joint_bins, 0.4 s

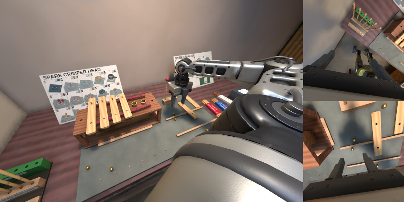R joints 97 99 -104 110 -91 87 33, 291 -475 139, -7 4 -100, -38 -92 -1, 56. L joints -14 136 38 95 136 -99 30, 371 291 454, 0 0 -100, 0 -100 0, 110. Torso joints 478. Base. Head -46 40. Camera 99 -61 520, 53 -55 -64, -72 -70 0

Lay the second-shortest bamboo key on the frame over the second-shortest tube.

131 138 102 77 128 109 68 129 128 128 128 129 128 129 128 255 129 128 128 128 128 128
